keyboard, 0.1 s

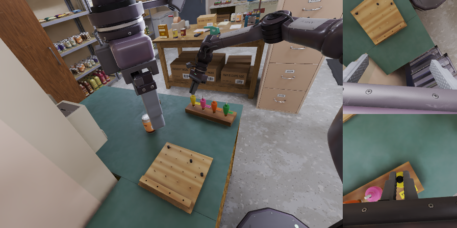R 40 519 793, -44 86 -25, -50 0 87, 11. L -74 164 235, 0 100 0, 39 0 -92, 110. Base. Camera 677, -11 64 76, 99 17 0

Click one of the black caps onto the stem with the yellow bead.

R> f1 z11
